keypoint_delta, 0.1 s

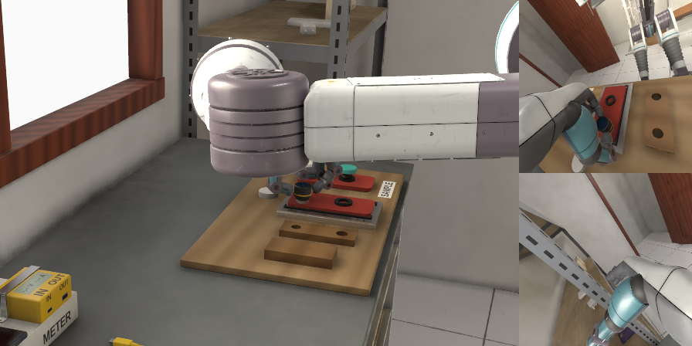R 198 121 1695, -58 39 71, 80 10 60, 119, tips 21 -14 152, 30 130 154, 6 130 155. L 96 484 1305, -1 100 -1, -93 -2 -38, 22, tips 24 -29 133, 25 -88 135, 9 -54 92. Camera 535, 1 32 95, 100 -4 0

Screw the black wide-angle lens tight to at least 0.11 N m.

R500500500t500500500m500500500 L498500497513501488491499519t500500500i500501500m500499499
